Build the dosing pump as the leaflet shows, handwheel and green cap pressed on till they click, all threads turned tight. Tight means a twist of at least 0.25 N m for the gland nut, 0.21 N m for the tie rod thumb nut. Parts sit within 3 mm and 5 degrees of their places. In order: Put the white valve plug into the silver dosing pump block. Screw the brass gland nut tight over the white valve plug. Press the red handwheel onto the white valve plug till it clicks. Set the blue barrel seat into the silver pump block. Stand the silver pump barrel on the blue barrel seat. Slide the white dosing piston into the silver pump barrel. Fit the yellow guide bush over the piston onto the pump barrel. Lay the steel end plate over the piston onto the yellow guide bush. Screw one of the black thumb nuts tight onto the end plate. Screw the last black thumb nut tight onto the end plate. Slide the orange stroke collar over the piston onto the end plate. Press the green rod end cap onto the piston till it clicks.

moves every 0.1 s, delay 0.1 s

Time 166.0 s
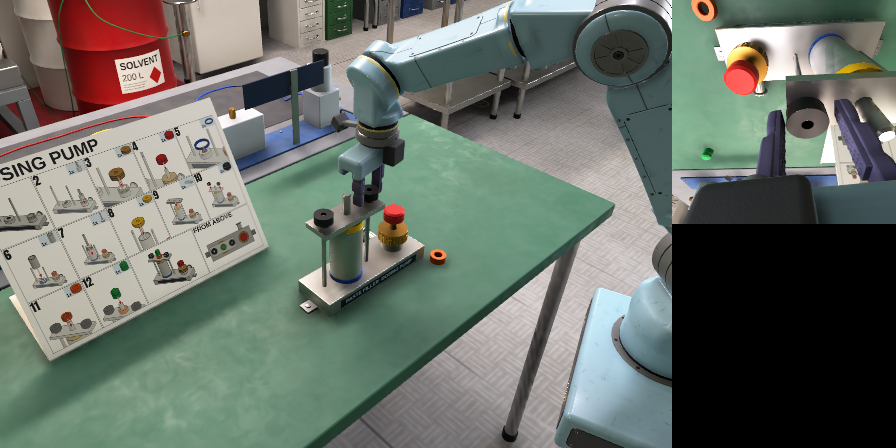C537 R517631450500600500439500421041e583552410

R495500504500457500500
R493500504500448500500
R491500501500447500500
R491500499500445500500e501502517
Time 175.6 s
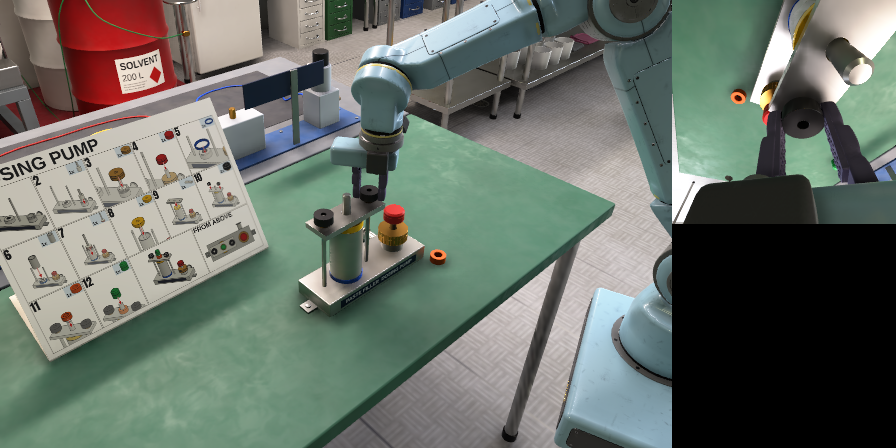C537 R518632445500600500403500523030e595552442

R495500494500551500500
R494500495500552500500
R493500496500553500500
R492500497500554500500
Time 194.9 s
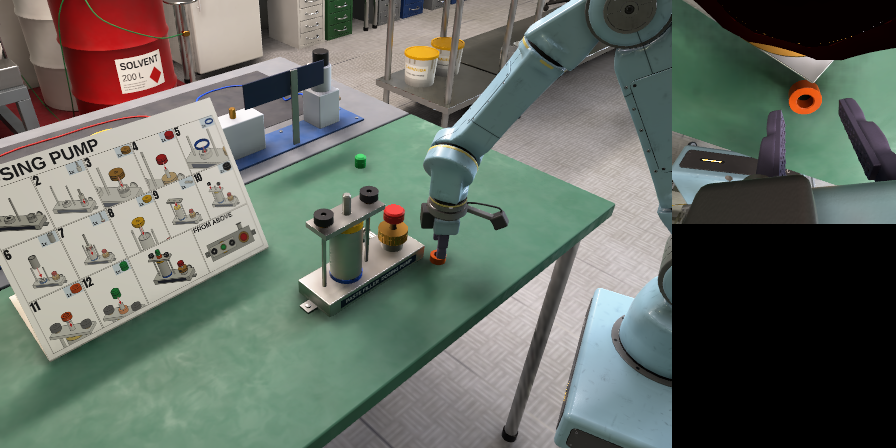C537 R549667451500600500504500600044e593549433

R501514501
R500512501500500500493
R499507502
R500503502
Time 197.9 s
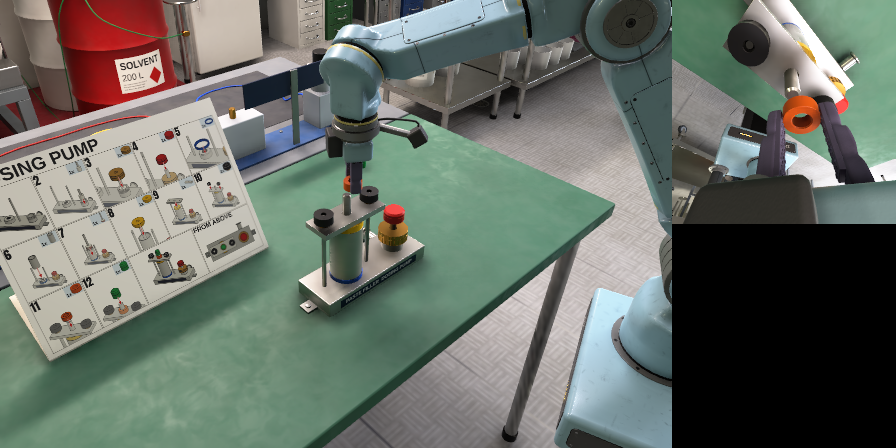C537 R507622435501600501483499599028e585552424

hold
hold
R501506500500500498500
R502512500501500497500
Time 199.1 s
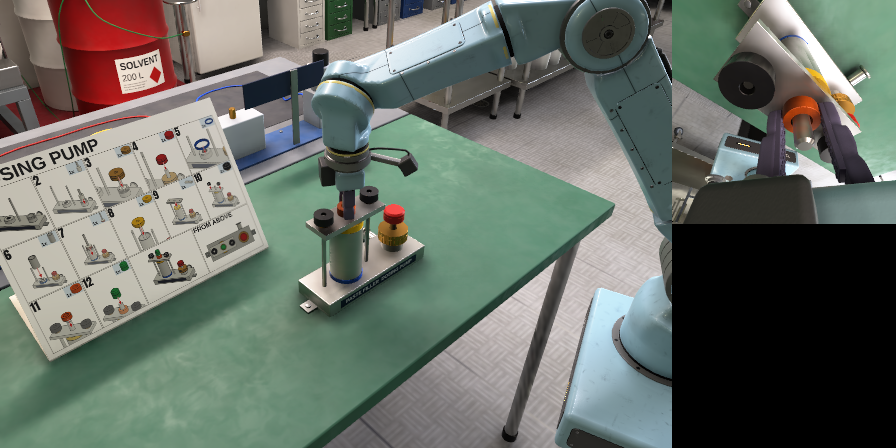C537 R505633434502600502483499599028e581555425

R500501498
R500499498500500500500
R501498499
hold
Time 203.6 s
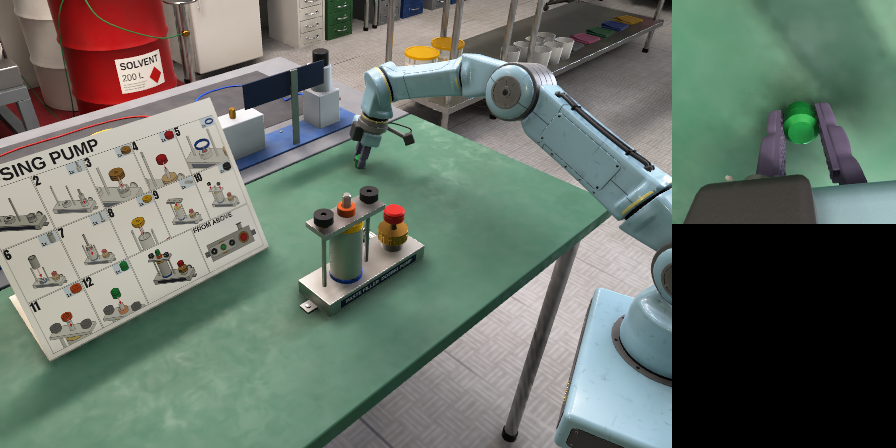C537 R515672539476597495479500598025e583602485

hold
R500486497
R499470491
R497460477
R495461462
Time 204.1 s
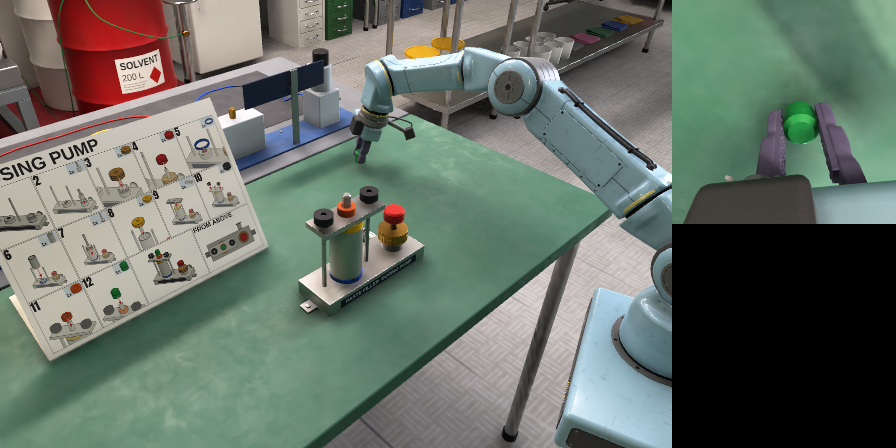C537 R515666537476597495479500598025e583598483

R495465450500501500500
R494470445
R494475444
R493478443
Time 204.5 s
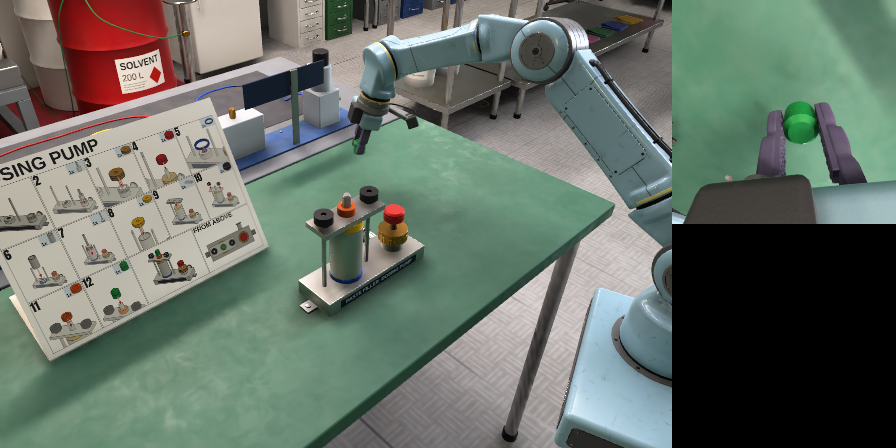C537 R513650517475597496480499598025e587577471

R494478444
R494477442500501499500
R494477442
R493478443
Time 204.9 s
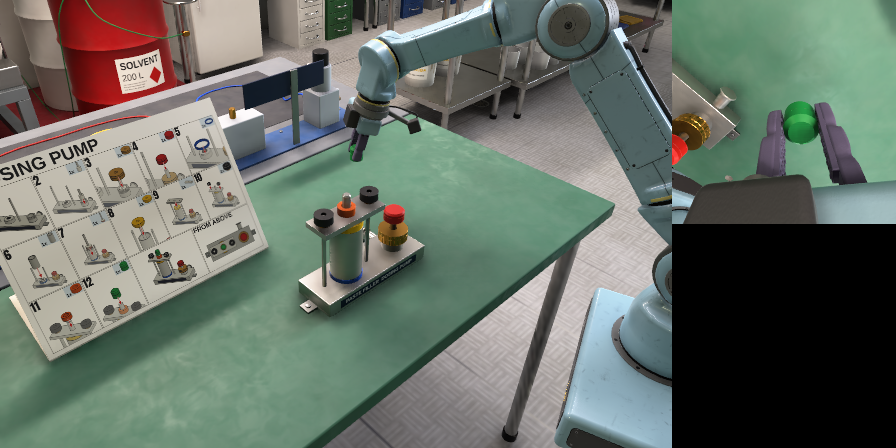C537 R510640492476597496481500598025e589562456

R493478444499500500500
R494478444
R494478443499501500500
R494478444
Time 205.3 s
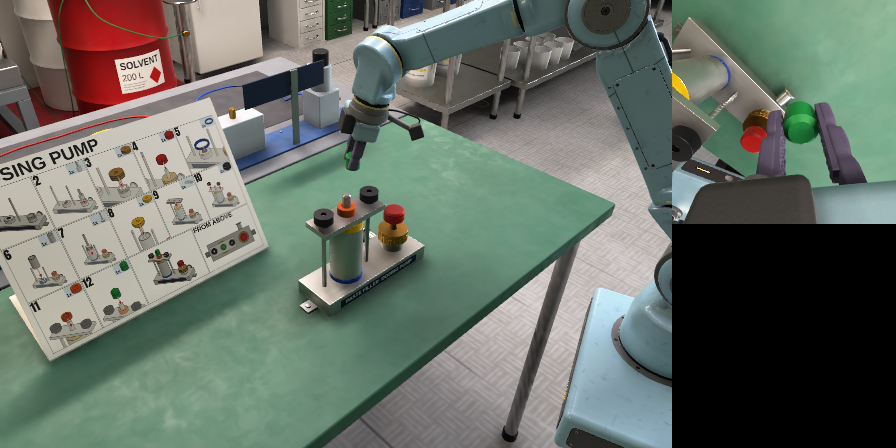C537 R507630467476597495481500598025e592553442

R493479445
R494482448
R495490458500500500500
R496497469500501500500
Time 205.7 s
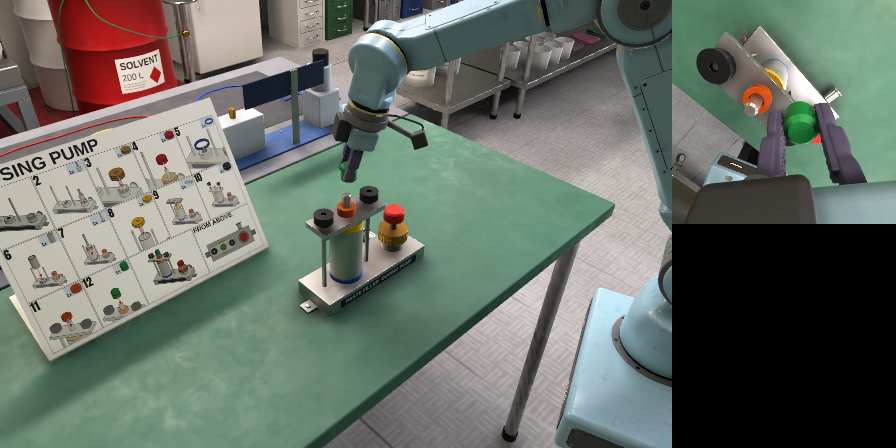C537 R505621443475597495482501598025e594548429

R498499483
hold
hold
hold
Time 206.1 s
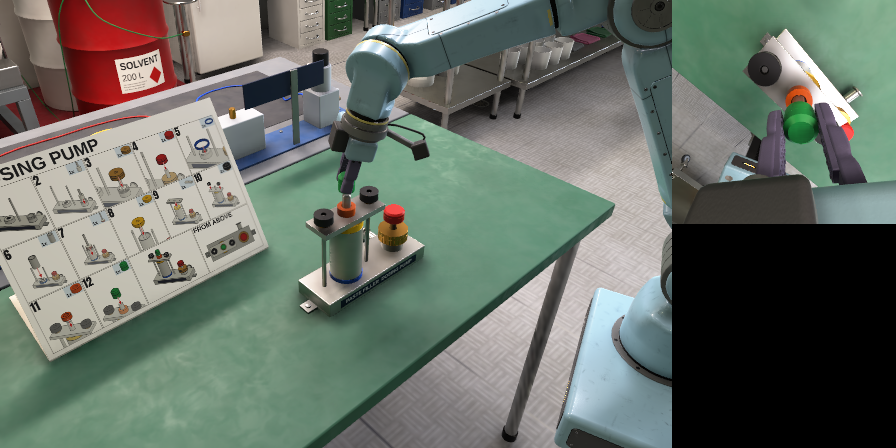C537 R504620434475597495483501599025e594547426

R500505499
R500509500
R500510500
R500508500
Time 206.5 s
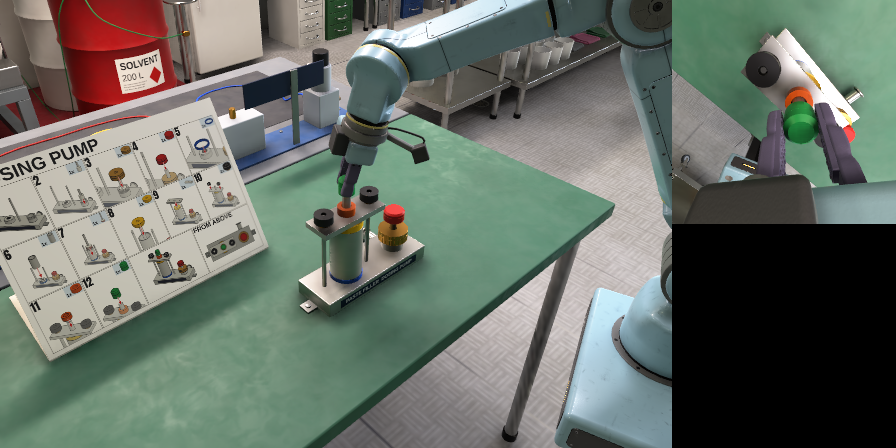C537 R504623434475597495483501599025e593547426

R500508500
R500509500
hold
hold
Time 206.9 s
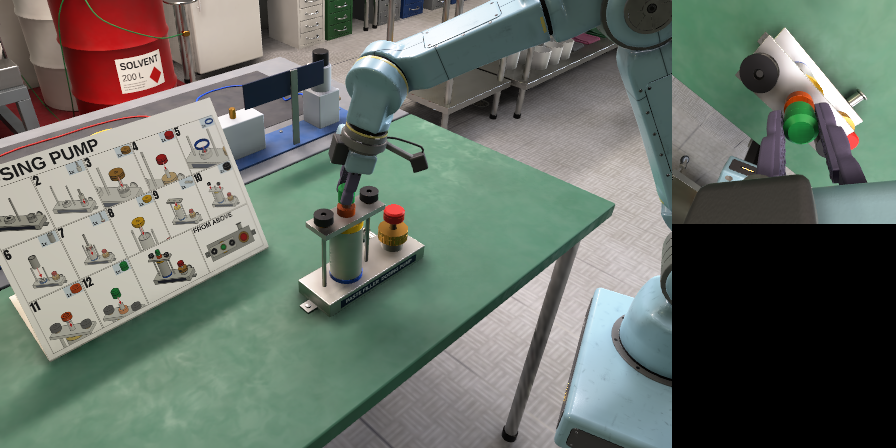C537 R504626434475597495483501599025e592548426

hold
R500507500
R499510500
R499514500499500499500
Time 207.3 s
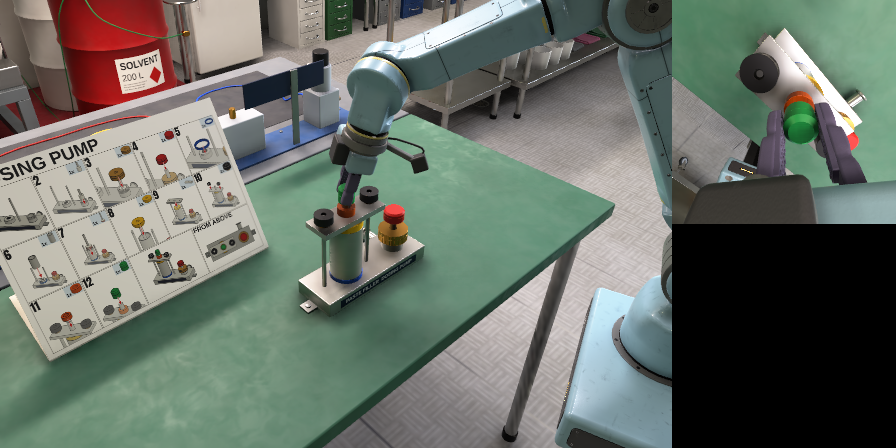C537 R504626434474597496483500599025e593548426

R499516500
R499516500
R499516500498500498500
hold
hold
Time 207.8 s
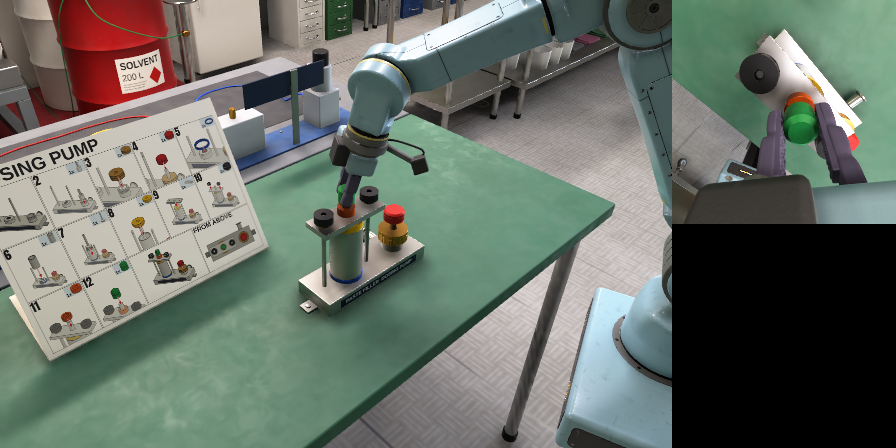C537 R504626434474596496483500598025e592548426

R499508500
R499502500499500498510
R500500498499500499508
R500500496499500500510
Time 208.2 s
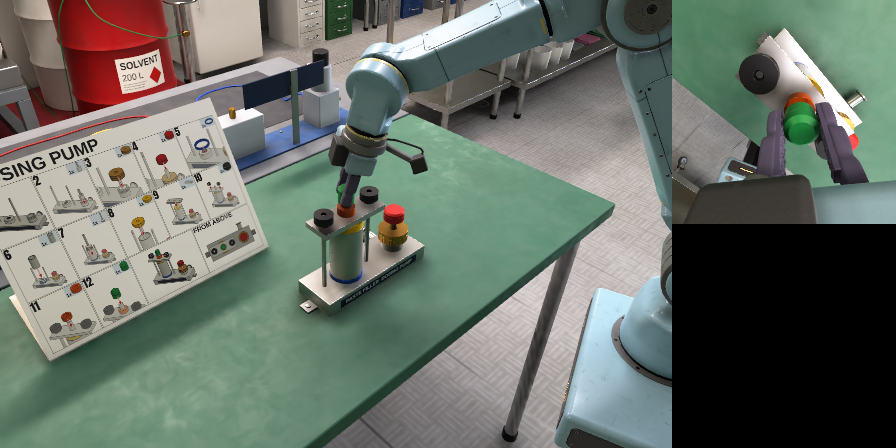C537 R504626434475597496482500598030e592548426

hold
hold
hold
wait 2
R500484500500500500503
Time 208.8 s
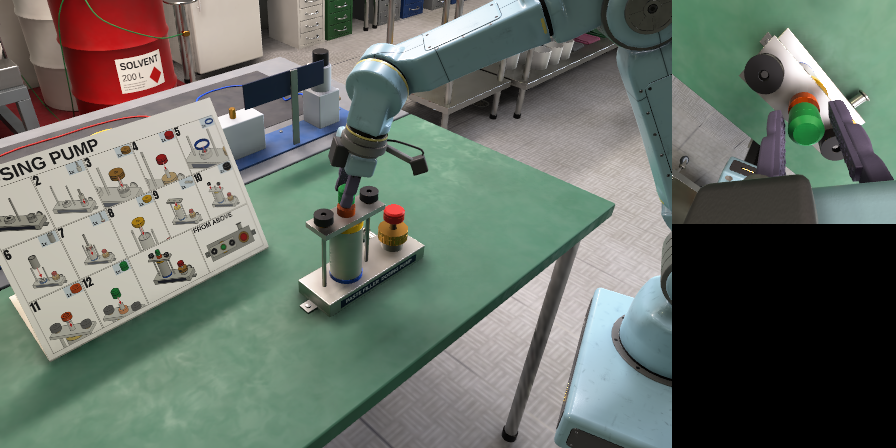C537 R504626433475597495483501598036e592548426

R501469500500500500509
R508461498
R514462497500500499508
R523465495
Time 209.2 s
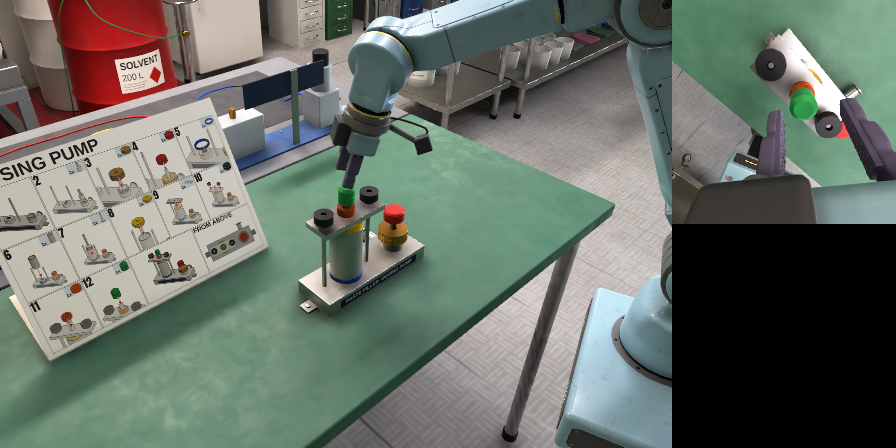C537 R505615433475597495483501598045e596546424

R530470493500500500508
R532475493
R527481495
R515490497
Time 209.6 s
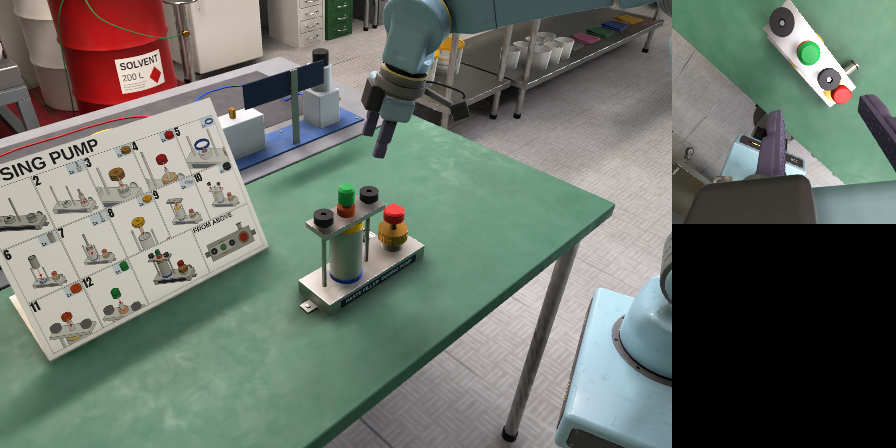C537 R517601430475597495483501599060e609540419

hold
R500500500
R500500500
hold
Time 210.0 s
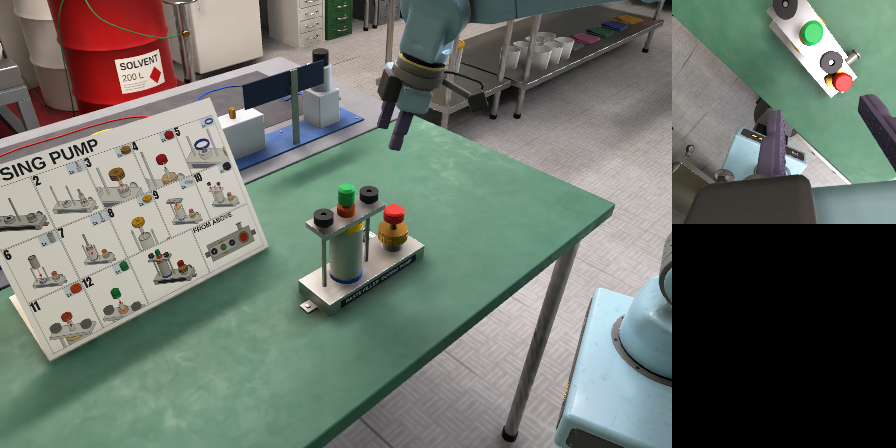C537 R521599430475597495483501598060e613539417

hold
hold
hold
hold
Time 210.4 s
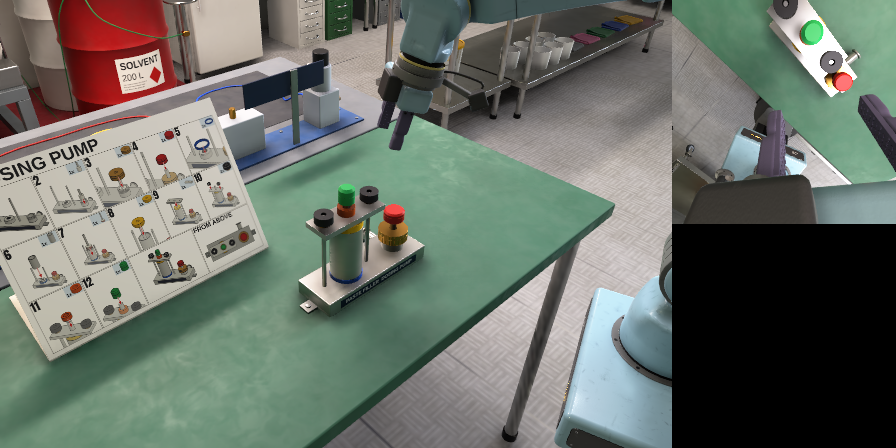C537 R521599430475597495483501598060e613539417

hold
hold
hold
hold
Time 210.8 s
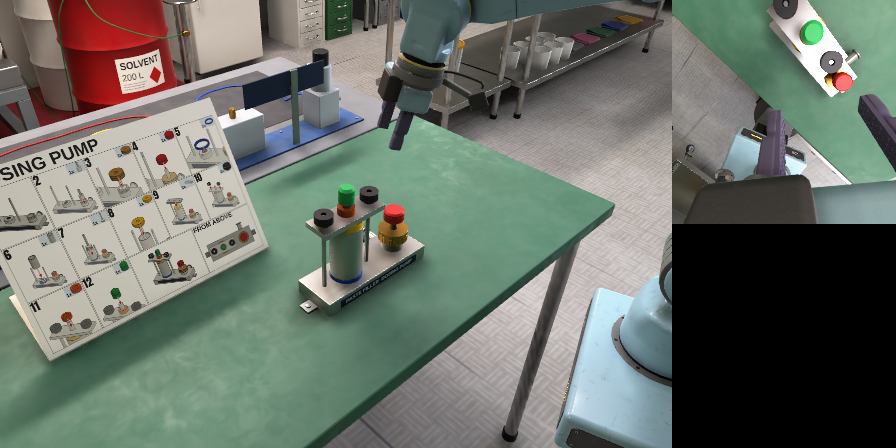C537 R521599430475597495483501598060e613539417

hold
hold
hold
hold
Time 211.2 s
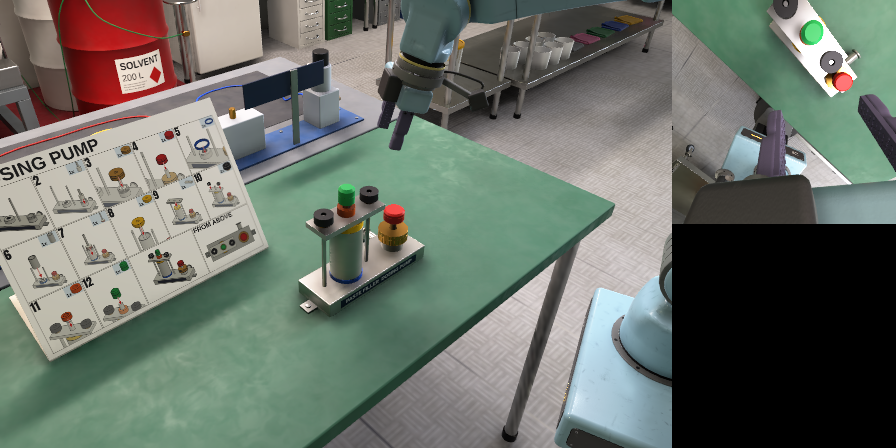C537 R521599430475597495483501598060e613539417

done
